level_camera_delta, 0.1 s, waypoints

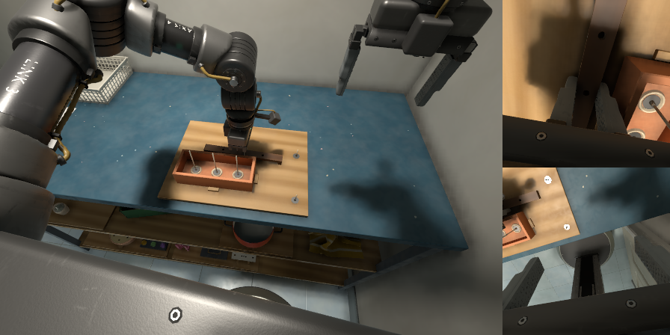R 202 212 298, 0 100 0, 98 0 -22, 110. L -25 512 421, 0 100 0, -19 0 -98, 23. Camera 540, 0 81 58, 100 0 0

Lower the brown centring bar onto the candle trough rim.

R499500500 L499474499500500501477
